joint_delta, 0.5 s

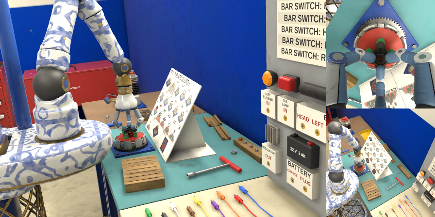R joints -59 28 -26 135 32 23 -11, 318 187 880, -1 0 -100, 96 29 -1, 23, tips 0 -19 132, 16 9 133, -17 9 132. Torso joints 576. Base. Camera 104 -1188 1355, 24 93 -28, 96 -28 -9

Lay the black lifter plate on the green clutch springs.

R505505507500506494496485t500503498i497498498m504496497 B500500500
